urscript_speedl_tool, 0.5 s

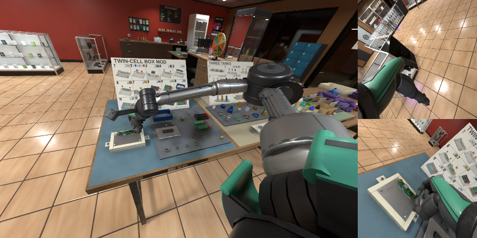R -157 363 397, -4 100 4, -61 -6 79, 0, tips 17 36 106, 19 55 108, 7 44 73, -10 40 65, -21 40 58. L -543 102 -3, 0 100 0, 95 0 -31, 96, tips 15 12 123, 21 -106 124, 4 -106 125, -13 -107 122, -28 -104 102. Base. Head -40 30. Camera 400, 5 58 81, 100 -9 0

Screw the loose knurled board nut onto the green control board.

speedl(in_tool([0.000, 0.000, 0.000, 0.00, 0.00, 0.00]), a=5) # right
rq_move(244) # right
set_thumb([-0.006, -0.014, 0.004]) # right
set_index([0.002, 0.020, 0.004]) # right
set_middle([0.000, 0.000, 0.000]) # right
set_ring([0.000, 0.000, 0.000]) # right
set_little([0.000, 0.000, 0.000]) # right
speedl(in_tool([0.000, 0.000, 0.000, 0.00, 0.00, 0.00]), a=5) # left
rq_move(0) # left
set_thumb([0.000, 0.000, 0.000]) # left
set_index([0.000, 0.000, 0.000]) # left
set_middle([0.000, 0.000, 0.000]) # left
set_ring([0.000, 0.000, 0.000]) # left
set_little([0.000, 0.000, 0.000]) # left
set_base([0.000, 0.000, 0.000])
set_head([0.00, 0.00])
